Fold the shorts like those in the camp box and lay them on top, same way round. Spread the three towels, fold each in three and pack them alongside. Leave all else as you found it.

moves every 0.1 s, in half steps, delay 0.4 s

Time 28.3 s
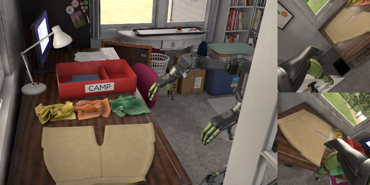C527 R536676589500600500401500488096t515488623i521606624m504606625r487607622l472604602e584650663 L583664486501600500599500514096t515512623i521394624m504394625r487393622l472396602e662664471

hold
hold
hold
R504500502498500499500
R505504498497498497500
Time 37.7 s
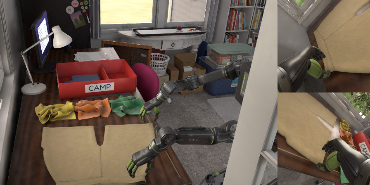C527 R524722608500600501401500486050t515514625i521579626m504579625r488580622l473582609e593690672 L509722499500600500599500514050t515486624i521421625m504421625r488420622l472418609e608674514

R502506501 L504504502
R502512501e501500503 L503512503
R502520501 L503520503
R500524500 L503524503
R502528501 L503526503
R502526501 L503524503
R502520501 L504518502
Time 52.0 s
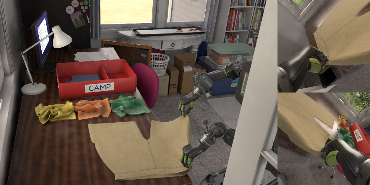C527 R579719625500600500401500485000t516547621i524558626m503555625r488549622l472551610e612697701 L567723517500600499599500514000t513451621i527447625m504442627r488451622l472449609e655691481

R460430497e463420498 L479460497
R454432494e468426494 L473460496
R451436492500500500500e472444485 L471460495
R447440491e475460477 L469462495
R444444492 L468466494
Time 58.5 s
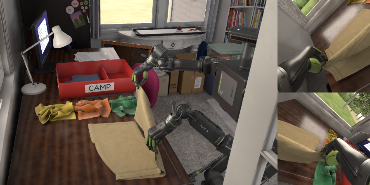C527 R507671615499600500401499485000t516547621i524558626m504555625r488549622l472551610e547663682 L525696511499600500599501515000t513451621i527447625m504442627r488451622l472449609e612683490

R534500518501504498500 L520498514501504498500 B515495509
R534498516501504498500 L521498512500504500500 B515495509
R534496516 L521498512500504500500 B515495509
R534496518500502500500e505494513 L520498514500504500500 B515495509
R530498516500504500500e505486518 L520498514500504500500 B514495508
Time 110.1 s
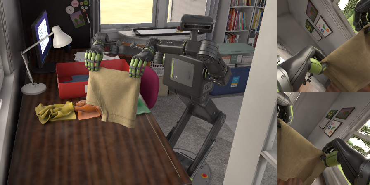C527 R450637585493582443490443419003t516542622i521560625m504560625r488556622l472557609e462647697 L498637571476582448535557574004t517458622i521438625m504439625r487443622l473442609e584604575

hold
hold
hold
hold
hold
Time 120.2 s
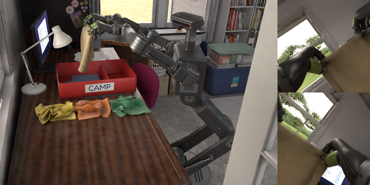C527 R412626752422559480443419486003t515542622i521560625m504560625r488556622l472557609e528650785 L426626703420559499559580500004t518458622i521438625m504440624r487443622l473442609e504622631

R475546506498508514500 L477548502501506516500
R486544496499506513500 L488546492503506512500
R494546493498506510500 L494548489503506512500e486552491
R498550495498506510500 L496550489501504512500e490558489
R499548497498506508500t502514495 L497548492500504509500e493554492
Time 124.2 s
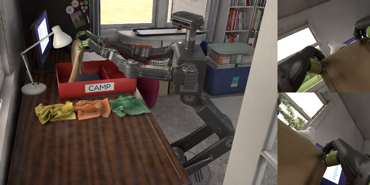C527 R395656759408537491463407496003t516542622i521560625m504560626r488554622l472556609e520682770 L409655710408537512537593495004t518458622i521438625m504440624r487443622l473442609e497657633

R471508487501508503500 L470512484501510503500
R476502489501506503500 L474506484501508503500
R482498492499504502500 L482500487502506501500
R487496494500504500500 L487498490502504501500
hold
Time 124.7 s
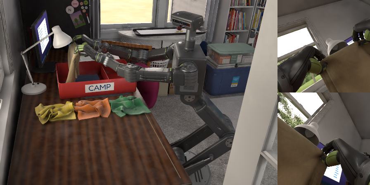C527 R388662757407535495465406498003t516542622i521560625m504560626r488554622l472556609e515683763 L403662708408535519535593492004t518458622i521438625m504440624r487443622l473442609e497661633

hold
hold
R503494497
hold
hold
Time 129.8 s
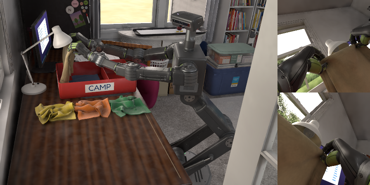C527 R380657756406533502467406500003t516542622i521560625m504560626r488554622l472555609e508677753 L394657707410533529531594489004t518458622i521438625m504440624r487443622l473442609e498659635

hold
hold
hold
hold
hold
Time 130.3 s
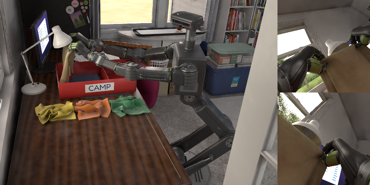C527 R380657756406533502467406500003t516542622i521560625m504560626r488554622l472555609e508677753 L394657707410533529531594489004t518458622i521438625m504440624r487443622l473442609e498659635

hold
hold
hold
hold
hold
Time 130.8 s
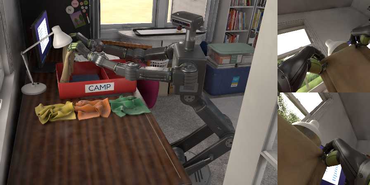C527 R380657756406533502467406500003t516542622i521560625m504560626r488554622l472555609e508677753 L394657707410533529531594489004t518458622i521438625m504440624r487443622l473442609e498659635

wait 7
R507500499498498499500 L506502492501498498500
R507510499499498497500 L508512493500496496500
R512520499501496494500 L510522493498492495500
R515526500500494491500 L513528495499490493500
R517528501501494489500 L519532498499490488500
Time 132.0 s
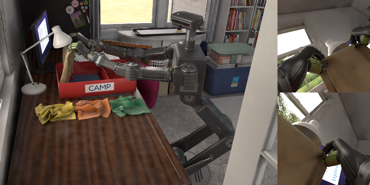C527 R380658756406533501467406500003t516542622i521560625m504560626r488554622l472556609e508677754 L395658707410533529532594490004t518458622i521438625m504440624r487443622l473442609e498659635

R519526502500494487500 L521530499498490486500
R523526502500492485500 L521528499497490488500
R526528501500492485500i499488496 L524528500498492486500e501504503
R526528501500492485500 L526530501498492486500e501502503
R524528500500492485500 L522528499498492486500
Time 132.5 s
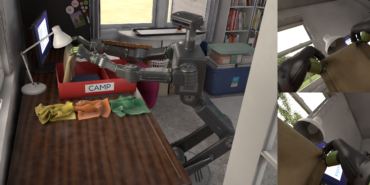C527 R383666756409541497459409498003t516542622i521560625m504560626r488554622l472555609e512678760 L398666707412542521541591490004t518458622i521438625m504440624r487443622l473442609e498662635

R522526501501494483500 L522530501497492483500
R522528499503494484500 L522530501497494483500
R524526500503492484500 L522530501498494486500
R523528502501492483500 L519528502498494486500
R519522502500496487500 L518522504499496488500
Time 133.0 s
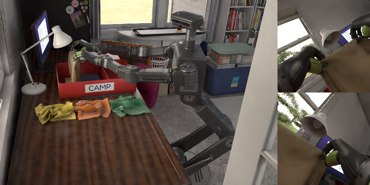C527 R388675757415552492448415495003t516541623i521559625m504559626r488554622l472555609e516676768 L403674708416553514552585492004t518458622i521438625m504440624r487443622l473442609e498664635

R515516500500498491500 L513514500500496491500
R510506498501498494500 L508506497
L503500497
hold
R504498495 L503496497
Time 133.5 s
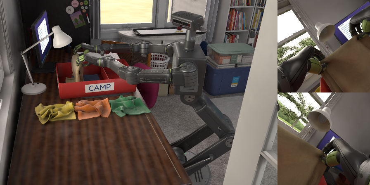C527 R393683758424563488437423490003t516541623i521559625m504559625r488554622l472555609e520668776 L407683709423564508563577493004t518458622i521438625m504440624r487443622l473442609e499666637

hold
hold
hold
hold
R504496495
R505496494 L502494496
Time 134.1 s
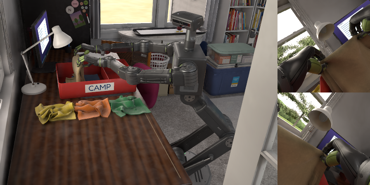C527 R393684758424564488436423490003t516541623i521559625m504559625r488554622l472555609e520666776 L408684709424564508564577493004t518458622i521439625m504440624r487443622l473442609e499666637

hold
hold
R504496495
hold
hold
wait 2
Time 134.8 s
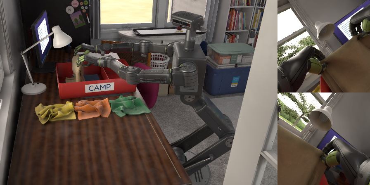C527 R394683758424564488436423490003t516541623i521559625m504559625r488554622l472555609e520667776 L407683709424564508564577493004t518458622i521439625m504440624r487443622l473442609e499666637

hold
R499492493501502503500 L498492495501502503500
R491486491499502506500 L491488491500504504500
R484486488498504508500 L484486488500506509500
R479486488499506511500 L479488488501508512500
R479498488499506511500 L477496487502510510500
R479504488499506511500 L477504487502510510500
R485508491498506510500 L484508488503508508500
R491510491499506506500 L491510491502506505500
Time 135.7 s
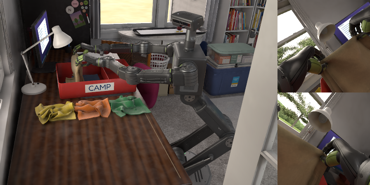C527 R391681757422561489439421491003t516541623i521559625m504559625r488554622l472555609e518670773 L405682708422561510561579492004t518458622i521439625m504440624r487443622l473442609e499666636

R498504495 L496504494500502504500
hold
R504496500499500502500 L503496497
R503496497
hold
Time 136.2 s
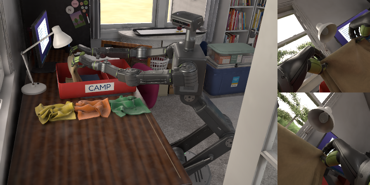C527 R385684754417555493445416495003t516541623i521559625m504559625r488554622l472555609e513678763 L399683706418555517554584488004t518458622i521439625m504440624r487443622l473442609e499668635

hold
hold
hold
hold
hold
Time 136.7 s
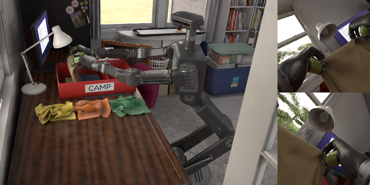C527 R385684755416554493446416495003t516541623i521559625m504559625r488554622l472555609e513678763 L399683706418554517553584488004t518458622i521439625m504440624r487443622l473442609e499668635

R513496501502498496500 L513498501500498496500
R522498504502496490500 L522500504500494491500
R533502509502494486500 L533502509498488486500e501490512
R540508510502492481500 L539506511498486481500
R541514510503492479500 L540512514497490479500
R540518508503492479500 L539518511497494479500
R538522504504492478500 L535522510499496479500
R535524505504494478500 L533524509499496479500
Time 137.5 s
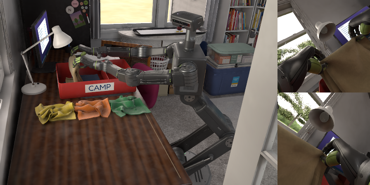C527 R388684756420559491441420493003t516541623i521559625m504559625r488554622l472555609e516675769 L402684707421560513559580491004t518458622i521439625m504440624r487443622l473442609e499667635

R536526508504494478500 L533524509497496479500
R537530506506494478500 L533526509497498479500r500501499
R533530509506496478500 L532526508499498479500
R532534506506494478500 L530528507499498479500
R530530507506494478500 L527528508499498479500m500505499
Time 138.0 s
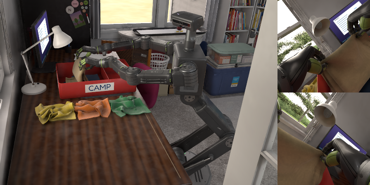C527 R398690759434574488427433486003t516541623i521559625m504559625r488554622l472555609e521657779 L412691711433574507574567493004t518458622i521439625m504440624r487443622l473442609e500667638

R530532507506496477500e487466476 L528530506499498478500e508500517
R531534505506496478500t501517493e494486489 L530530507499500478500e504490515
R531534505506496478500e497498497 L528530506499500479500r500501500l500501500e502488514
R529532505506496478500e496504498 L525530507499500479500i500512496e506494516
R530532507506496478500e496506498 L525530507499500479500
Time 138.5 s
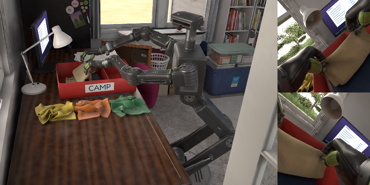C527 R407700762451587488416450480003t516541623i521559625m504559625r488554622l472555609e519638775 L421700714451587503587550494004t518459622i521439625m504440625r487443621l473442609e501669641

R530532507507498479500r500499499e496506498 L528528506499500479500
R529532509507500481500i500488496e496510500 L530528507499500479500
R529530509505500480500e496508498 L530530507499500479500
R529526509505500480500e496508498 L529528509499500482500
R524520505505500485500m500494498l500499500e496506498 L525522507500500487500t500485494
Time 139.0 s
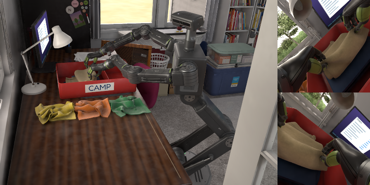C527 R415710764470595491409468474003t516541623i521559625m504559625r488554622l472555609e519638775 L429710716469595502595531493004t518459622i522440625m504441625r487444622l473443609e502668644

R519514502505500489500e498506499 L519514502499500488500
R511506501e498506499 L511506501e505492509
Rr500499500e498506499 Lr500501500
hold
hold
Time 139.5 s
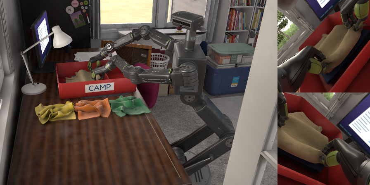C527 R422717766484599495405484473003t516540623i522558625m504558625r488553621l472555609e519639775 L436717719483599501598517493004t518459623i522440625m504441625r487444622l473443609e504670648

R507494499501500498500 L505492498
R512486499 L510484498501498498500
R515478500500500496500 L516476499500496496500m501504498
R521474503500500496500 L522472501500496496500
R523472502502500496500 L524472505500496496500e499474506
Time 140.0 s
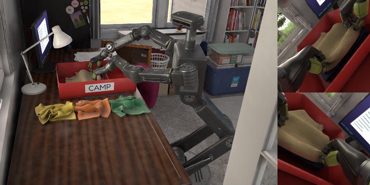C527 R423718767486599497405486473003t516540623i522558625m504558625r487553622l472555609e519639775 L437718719486599501599514493004t518459623i522440625m504441625r487444622l473443609e504669648

R526472501502500496500 L525474503500496496500e498474508
R527476504503500495500 L529476505500498496500e500484504
R529480505 L529482505500498496500e502490505
R525484503502500496500 L525486503500498496500
R519486502 L521488503
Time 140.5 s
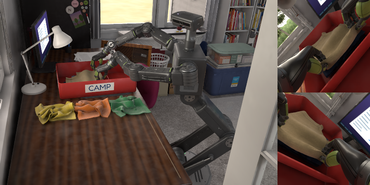C527 R429712768490599497404490473003t516540623i522558625m504558625r487553622l472555609e524633778 L442712720490599500599510497004t518459623i522440625m505441624r487444622l473443609e503664648

R513492501 L513494500
L505496498
hold
hold
hold
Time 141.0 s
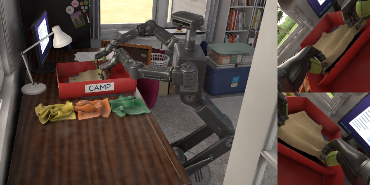C527 R434709769493600498404493473003t516540623i522558625m504558625r487553622l472555609e528631781 L447709722493600500600507498004t518459623i522440625m505441624r487444622l473443609e503663648

hold
hold
R503496499 L503498499
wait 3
R501502498 L502502496
R498510495501500498500e491520500 L500508496501500498500
R496516494e488528501 L496516494
R494522495499500497500e486530498 L493522492501500498500
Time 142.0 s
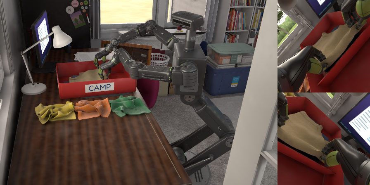C527 R434709770493600498404493473003t516540623i522558625m504558625r487553622l472555609e529631782 L447709722493600500600507498004t518459623i522440625m505441624r487444622l473443609e503663649

R493524492e483528494 L493524492
R491522491499500502500 L491524491
R491520491500500504500 L491522491501500503500
R489518490500500504500 L488520492499500506500
R485516491499500506500 L483516490498502508500
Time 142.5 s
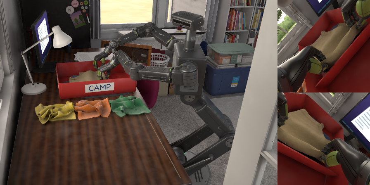C527 R432714769495600498404495472003t516540623i522558625m504558625r487553622l472555609e526636781 L446714721494600500600506498004t518459623i522440625m505441624r487444622l473443609e504665649

R481514489498500510500 L481512489500504509500
R482510492498500510500 L481510489500504509500t499484493
R487508494 L485510491501504507500m500505498
R493506497499500502500
L494506493
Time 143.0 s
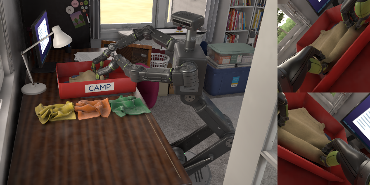C527 R428719767489599497405489473003t516540623i522558625m504558626r487553622l472555609e523642780 L442719719489599500599511496004t518459623i522440625m505440625r487444622l473443609e504668648

hold
hold
hold
hold
hold
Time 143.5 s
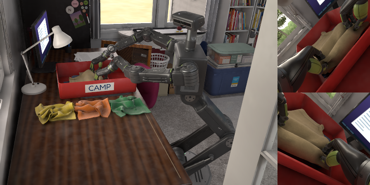C527 R426719766487599496405486472003t516540623i522558625m504558626r487553622l472555609e522644780 L440719719486599502599514494005t519459623i522439625m504440625r487444622l473443609e503669647

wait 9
R501496498499500502500 L496498494499498502500
R501488498499500506500 L496490494499500506500
R501476498498500508500 L498478495498500508500
R501462498498500510500 L500464496499500511500
R501448498496502514500 L501450498501502516500
R500440500495502520500 L499442497502502519500
R490438498494504526500 L489440495502502525500e492474490
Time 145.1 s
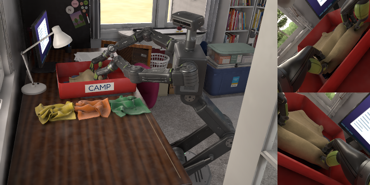C527 R425717766484599495405483472003t516541623i522558625m504558626r487553622l472555609e524643781 L439717719483599501598517494004t518459623i522440625m504441625r487444622l473443609e503668646

R477440494493506530500 L477440492501502531500
R464442488492506532500 L465442486502502534500
R456442486492506532500 L455442483505502533500
R454440485491508533500 L454440485505502533500
R456438486491508533500 L457438484502502534500e497500492
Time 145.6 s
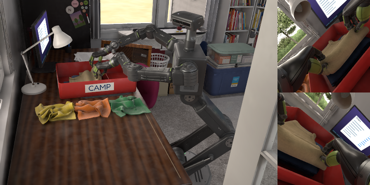C527 R421703766464593491410463477003t516541623i522558625m504558626r487553622l472555609e530639785 L435703718463593502593537493003t518459622i522440625m504441625r487444622l473443609e500662641

R462434487493506534500 L463436485504502535500
R466430488495506535500 L467434487505502533500
R469426490495508535500 L468428487504504535500
R469426490495508535500 L468426487504504535500
R472430489494506532500e483542485 L470430488505504533500e498494499
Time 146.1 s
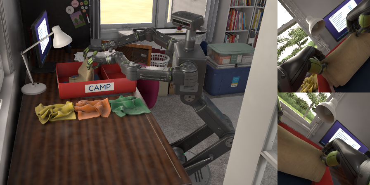C527 R409689763440579488422439485002t516541623i522559625m504558626r487553622l472555609e529645785 L423688715439579505579561493003t518459622i522440625m504441625r487444622l473443609e499660638

R474434490495506531500 L470436488505504531500e500502500
R474432490495508529500 L472438489505506527500e500500500
R476438491498508523500 L475438488504508524500
R476444489499508522500 L475446486503510521500
R476460489498510519500 L475462486504510520500
